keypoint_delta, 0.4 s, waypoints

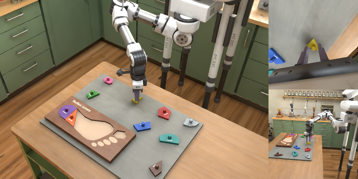R 20 950 1001, -1 100 -1, -4 1 100, 31. Base. Camera 1000, 1 67 74, 100 -1 0

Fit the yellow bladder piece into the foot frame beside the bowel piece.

R500511500500499500500499500 B500500500
